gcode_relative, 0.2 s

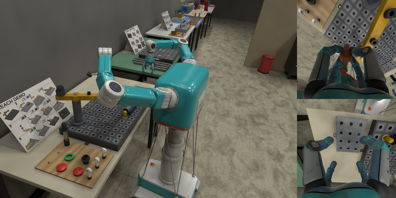R 395 -315 179, 0 0 -100, 54 84 1, 80, tips 0 -47 123, 47 0 123, 0 47 123, -47 0 123. L 368 325 281, 0 1 -100, 100 4 0, 22, tips 0 17 123, 18 0 123, 0 -18 123, -17 0 123. Base. Camera -277 1207 868, 34 -79 -50, -90 -43 7

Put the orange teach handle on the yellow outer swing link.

T1 G91 G1 X0.0 Y0.0 Z0.0 A0.0 B0.0 C0.0 S80.3
T2 G91 G1 X0.2 Y-44.1 Z14.7 A-0.4 B0.2 C8.0 S6.8
